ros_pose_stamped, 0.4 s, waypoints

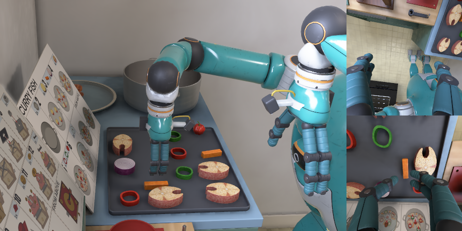R 542 -54 73, 0 -3 -100, 9 100 -3, 24, tips 0 -21 145, 12 20 147, -12 20 146. L 376 244 264, 0 0 -100, 0 -100 0, 126, tips 0 75 145, 12 -74 147, -12 -74 147. Base. Camera 776 783 651, -27 -85 -45, -96 26 8
right_pose: {position: {x: 0.5421, y: -0.0541, z: 0.0728}, orientation: {x: -0.047, y: -0.999, z: 0.013, w: 0.000}}
right_gripper: {position: 0.0243}
right_thumb: {thumb_x: 0.0000, thumb_y: -0.0214, thumb_z: 0.1453}
right_index: {index_x: 0.0115, index_y: 0.0202, index_z: 0.1466}
right_middle: {middle_x: -0.0115, middle_y: 0.0200, middle_z: 0.1465}
left_pose: {position: {x: 0.3763, y: 0.2438, z: 0.2638}, orientation: {x: 1.000, y: 0.001, z: 0.000, w: 0.001}}
left_gripper: {position: 0.1261}
left_thumb: {thumb_x: 0.0000, thumb_y: 0.0751, thumb_z: 0.1454}
left_index: {index_x: 0.0115, index_y: -0.0741, index_z: 0.1465}
left_middle: {middle_x: -0.0115, middle_y: -0.0741, middle_z: 0.1465}
base: {forward: 0.0000, left: 0.0000, turn_left: 0.000}

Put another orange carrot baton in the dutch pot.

right_pose: {position: {x: 0.5423, y: -0.0557, z: 0.0332}, orientation: {x: -0.047, y: -0.999, z: 0.012, w: 0.000}}
right_gripper: {position: 0.0240}
right_thumb: {thumb_x: 0.0000, thumb_y: -0.0206, thumb_z: 0.1452}
right_index: {index_x: 0.0115, index_y: 0.0200, index_z: 0.1466}
right_middle: {middle_x: -0.0115, middle_y: 0.0197, middle_z: 0.1464}
base: {forward: 0.0000, left: -0.0002, turn_left: 0.000}
